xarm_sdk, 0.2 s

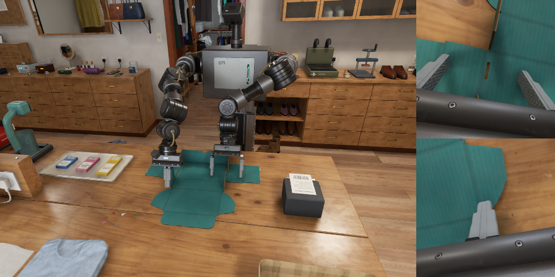R 762 -138 36, 33 3 -94, 11 -99 0, 0. L 623 63 18, 51 5 -86, 11 -99 0, 110. Base. Camera 1479 243 638, -85 -25 -46, -27 96 -3
right.set_servo_cartesian([762.2, -137.9, 35.7, 179.7, -19.2, 6.3])
right.set_gripper_position(0)
left.set_servo_cartesian([623.3, 63.1, 17.9, 179.9, -30.7, 6.2])
left.set_gripper_position(847)
base.move(0.0, 0.0, 0.0)

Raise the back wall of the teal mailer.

right.set_servo_cartesian([752.1, -139.7, 35.9, 179.8, -18.9, 6.3])
left.set_servo_cartesian([624.4, 63.4, -0.1, 179.9, -30.9, 6.2])
left.set_gripper_position(848)
base.move(0.1, 0.0, 0.0)
